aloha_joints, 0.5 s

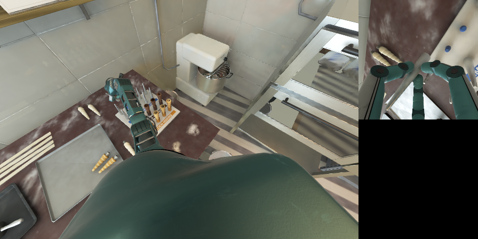R joints 0 44 62 32 -49 157, 743 89 935, 33 30 -89, -87 -27 -41, 16, tips 0 -17 152, 13 7 150, -15 9 152. Torso joints 656. Base. Camera 89 -32 1534, 44 -24 -86, -48 -88 0
[-0.002, 0.775, 1.087, 0.562, -0.849, 2.732, 0.11, 0.000, -0.017, 0.152, 0.013, 0.007, 0.150, -0.015, 0.009, 0.152, 0.656, 0.000, 0.000, 0.000]

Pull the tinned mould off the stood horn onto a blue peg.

[0.124, 0.786, 0.913, 0.731, -0.821, 2.834, 0.08, 0.000, -0.015, 0.151, 0.013, 0.008, 0.150, -0.012, 0.006, 0.151, 0.656, 0.000, 0.000, 0.001]
